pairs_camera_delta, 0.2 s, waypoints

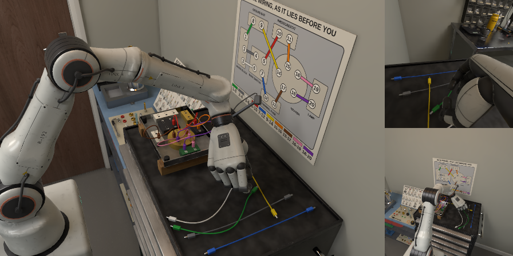R 168 168 921, 41 79 46, -18 57 -80, 8, tips 24 46 154, 25 88 156, 9 62 104, -14 57 94, -30 56 85. Base. Camera 740, 0 -80 -60

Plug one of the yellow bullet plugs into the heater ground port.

position x=+15 y=-7 z=-22 rotation rx=+1.7 ry=+10.4 rz=+7.2 grip=+1 thumb thumb_x=+1 thumb_y=+0 thumb_z=+0 index index_x=+0 index_y=+0 index_z=+0 middle middle_x=+0 middle_y=+0 middle_z=+1 ring ring_x=+0 ring_y=-1 ring_z=-1 little little_x=+0 little_y=+0 little_z=+0 | base forward=+0 left=+0 turn_left=+0.0
